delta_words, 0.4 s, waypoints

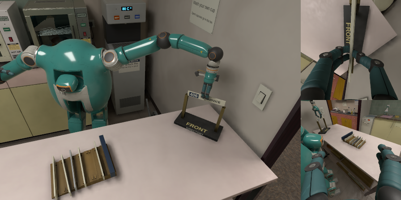R -734 519 808, 85 31 -44, -45 -3 -89, 126, tips 0 -75 146, 12 74 147, -12 74 147. L 329 610 850, 0 99 -11, 52 9 85, 0, tips 0 10 145, 12 -8 146, -12 -8 146. Base. Camera 842, 2 61 79, 100 -4 0

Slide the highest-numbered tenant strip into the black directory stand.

R right 0 L left 1 down 123 away 3 tipaway 2 tipleft 3 close 1t500479489i500516492m500516492
